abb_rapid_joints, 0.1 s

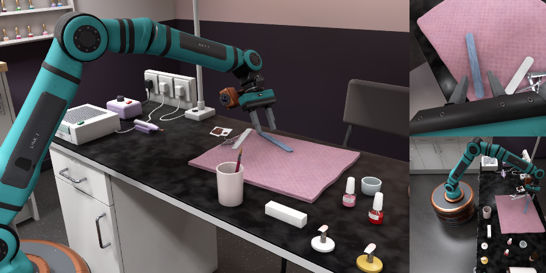R joints -28 29 82 -34 76 -74, 865 291 44, 21 -51 -84, -92 -38 0, 43. Camera 635 -939 529, 2 93 -38, 100 -4 -5
MoveAbsJ [-28.0,28.9,81.9,-34.3,75.7,-73.7], vmax, fine, tool0;
g_MoveTo 43.3;

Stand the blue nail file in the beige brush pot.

MoveAbsJ [-27.3,29.6,82.1,-34.6,74.5,-73.7], vmax, fine, tool0;
